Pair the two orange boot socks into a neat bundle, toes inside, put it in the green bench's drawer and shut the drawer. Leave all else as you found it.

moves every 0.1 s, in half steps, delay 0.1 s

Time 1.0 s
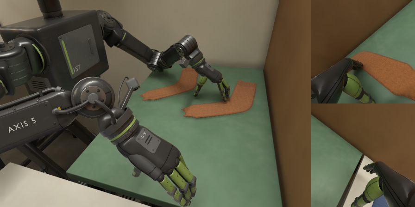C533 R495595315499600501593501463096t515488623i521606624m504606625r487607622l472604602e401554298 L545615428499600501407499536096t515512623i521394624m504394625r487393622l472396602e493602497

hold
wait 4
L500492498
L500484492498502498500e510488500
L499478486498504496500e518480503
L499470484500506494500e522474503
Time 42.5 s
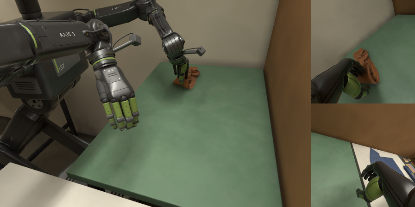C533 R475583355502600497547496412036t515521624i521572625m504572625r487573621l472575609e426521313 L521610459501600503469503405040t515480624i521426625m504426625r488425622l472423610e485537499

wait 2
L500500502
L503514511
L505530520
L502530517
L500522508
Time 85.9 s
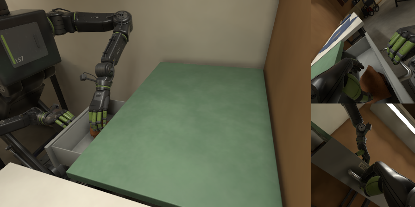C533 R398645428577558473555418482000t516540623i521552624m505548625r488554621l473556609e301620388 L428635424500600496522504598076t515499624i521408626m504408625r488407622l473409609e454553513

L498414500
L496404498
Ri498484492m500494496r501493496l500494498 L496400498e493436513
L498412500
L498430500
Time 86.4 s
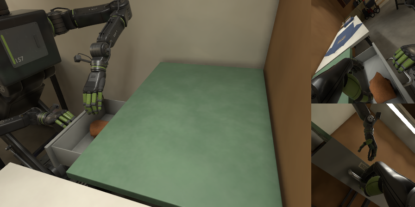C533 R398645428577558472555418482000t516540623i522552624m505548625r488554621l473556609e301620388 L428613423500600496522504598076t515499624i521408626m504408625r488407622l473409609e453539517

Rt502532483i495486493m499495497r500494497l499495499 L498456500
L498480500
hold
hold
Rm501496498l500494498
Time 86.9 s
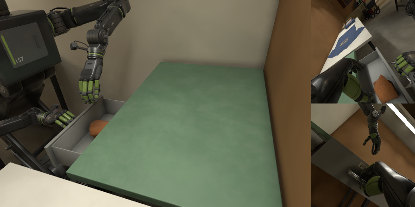C533 R398645428577558472555418482000t517540623i526550624m504547624r488553620l473555609e301620388 L428603424499600496522504598076t515499624i521408626m504408625r488407622l473409609e452534519

hold
R514498495
R543498485i493485493r501494497
R572496473t503532483m500493496r501497498l501494498e550508493
R596490465t505532482r500502502l500499500
R604492463i496487493m501492496
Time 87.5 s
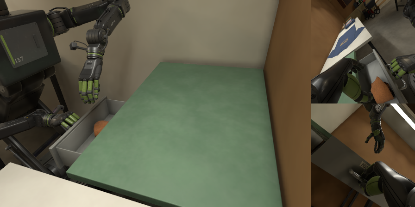C533 R408647425577558473555419482000t514543622i523547623m503545623r489547618l472553609e305621387 L428602424500600496522504598076t515499624i521408626m504408625r488407622l473409609e452534519

R604490461t506532482i496486493
R596490465i497485492r499500500
R586490468r500499500
R572488473i498483491
R559488478e546498497
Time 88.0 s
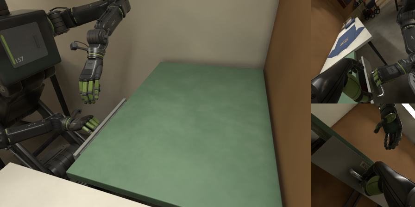C533 R432647416577558473555418481000t513544622i520549624m503545624r488549620l472555609e322623387 L428603424499600496522504598076t515499624i521408626m504408625r488407622l473409609e452534518

R549488483t507532482r500499500e540496495
R543488485
R533488488
Rm502492496r500499500
hold
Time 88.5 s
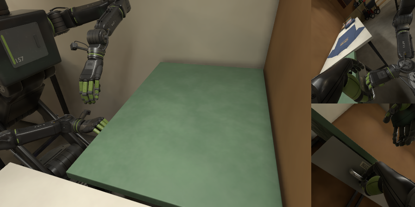C533 R443647412577558473555419481000t513544622i521549624m503545624r488548620l472555609e331623387 L428603423499600496522504598076t515499624i521408626m504408625r488407622l473409609e452533518

Rr500499500
Rt507533481r500499500
hold
Rr500499500
hold
R502490500r500499499
Rr500498499
R504490498
R504490498
R504490498
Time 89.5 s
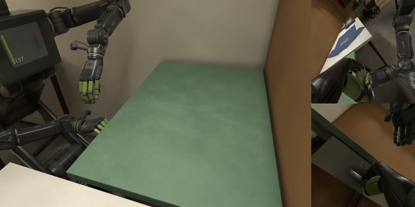C533 R444647412577558473555418481000t513544622i520548624m503544624r488545619l472555609e332623387 L428603423499600496522504598076t515499624i521408626m504408625r488407622l473409609e452533519

R504490498
R504490498
R504490498
R504490498
R504490498
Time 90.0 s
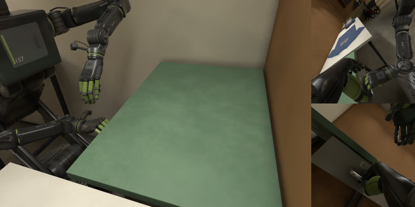C533 R445647412577558473555418481000t513544622i520548624m503544624r488545619l472555609e332623387 L428603423499600496522504598076t515499624i521408626m504408625r488407622l473409609e452533519

R504490498
R504490498
R504490498
R504490498
R504490498
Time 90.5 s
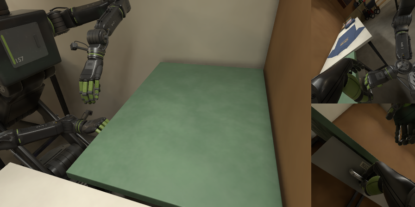C533 R445647412577558473555418481000t513544622i520548624m503544624r488545619l472555609e333623387 L428603423499600496522504598076t515499624i521408626m504408625r488407622l473409609e452533519

R506490498
R508490497
R498498500500500500500
hold
hold
Rt507532482i499482491
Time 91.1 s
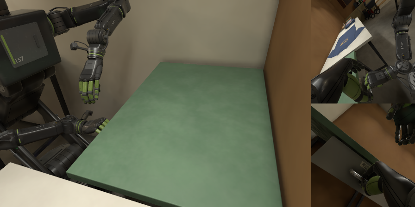C533 R445647412577557473554418481000t513545622i521549624m503545624r488544619l472555609e333623387 L428603423499600496522504598076t515499624i521408626m504408625r488407622l473409609e452534518

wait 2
R498496500t506526486i499485492m502493496
R496496500502502502500t502511496i500494498m501498499l500499500
Rt500499500i500501500m500501500r500501500l500501500
R496496502t499497500i499503500m499503500r500503500l500502500
R494498502t499496500i499505500m499505500r499504500l500503500
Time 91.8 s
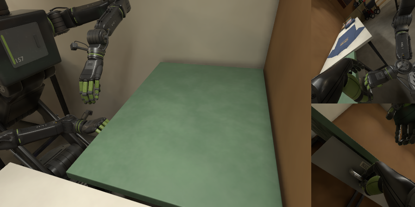C533 R445647412577558473555419481000t514543623i521550625m504546625r488545619l472555610e333623387 L428603423499600496522504598076t515499624i521408626m504408625r488407622l473409609e452534518

R490498503t500483500i500514500m498522502r499517502l500514500
R474490508t501480502i500518501m498523501r499521502l500515500
R455480515i501516500m500518500l500511500
R441474520i500510500m502509499r501511501l501508499
R435472522m502504500r501507501
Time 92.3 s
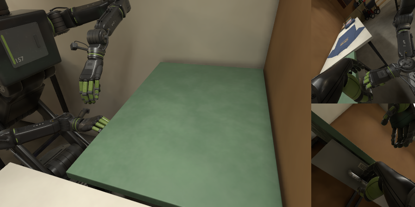C533 R440645413577558473555419480029t514524624i521568625m501568625r487565621l472570610e329623387 L428603424499600496522504598076t515499624i521408626m504408625r488407622l473409609e452534518

R427470523
R424468525r500503500l500501500e447496494
R435472522e458494495
R453480515m501500500e470496498
R475490510
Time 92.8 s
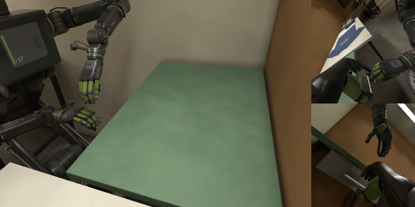C533 R422637420577558473555419480036t515521624i521572625m503572625r488572622l473575609e315622386 L428603424499600496522504598076t515499624i521408626m504408625r488407622l473409609e452534518

hold
hold
hold
hold
hold
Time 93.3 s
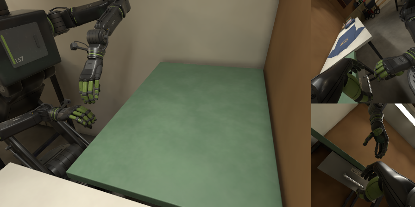C533 R419636421577558473555419480036t515521624i521572625m504572625r488573622l473575609e313622386 L428603424499600496522504598076t515499624i521408626m504408625r488407622l473409609e452534518

hold
hold
R500498500
hold
hold
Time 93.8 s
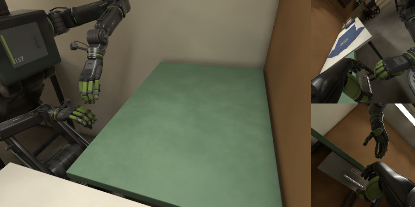C533 R419636421577558473555419480036t515521624i521572625m504572625r488573622l473575609e313622386 L428603424499600496522504598076t515499624i521408626m504408625r488407622l473409609e452534518

done
